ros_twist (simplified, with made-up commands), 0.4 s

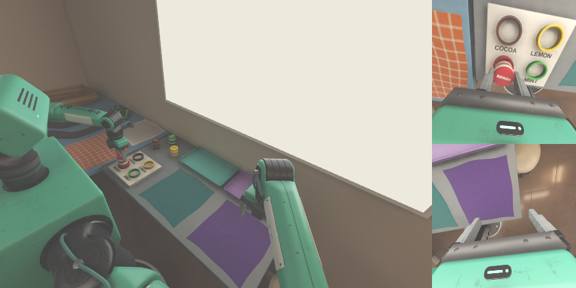R 443 -411 196, 0 0 -100, 0 -100 0, 110. L 379 326 77, 0 1 -100, 0 -100 -1, 43. Base. Camera 78 -515 725, 64 51 -57, 65 -76 5

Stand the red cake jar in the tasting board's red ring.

right_twist: {linear: {x: 0.000, y: 0.000, z: 0.000}, angular: {x: 0.00, y: 0.00, z: 0.00}}
right_gripper: {position: 0.110}
left_twist: {linear: {x: -0.001, y: -0.002, z: -0.025}, angular: {x: 0.00, y: 0.00, z: 0.00}}
left_gripper: {position: 0.037}
cmd_vel: {linear: {x: 0.000, y: 0.000}, angular: {z: 0.000}}
